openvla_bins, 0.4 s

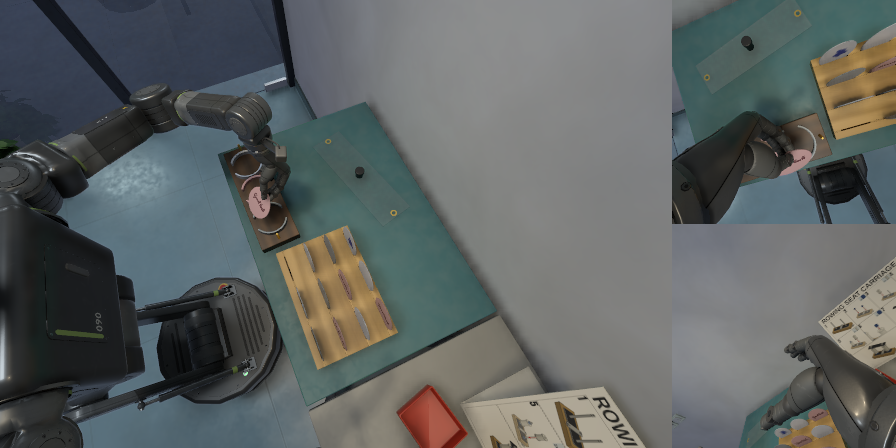R 40 266 337, 4 -86 50, 100 4 -2, 96, tips 15 -12 123, 21 106 124, 4 106 125, -13 107 122, -28 104 102. L -178 -75 783, -41 77 50, -64 15 -76, 0, tips 15 -40 124, 24 -53 125, 6 -52 126, -10 -41 57, -21 -41 51. Base. Camera 840, -1 -38 -92

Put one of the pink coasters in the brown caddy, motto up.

128 128 128 128 128 128 255 128 128 128 128 128 128 128 128 128 128 128 128 128 128 128 110 88 167 120 81 138 0 128 128 128 128 128 128 128 128 128 128 127 127 128 127 127 128 128 128
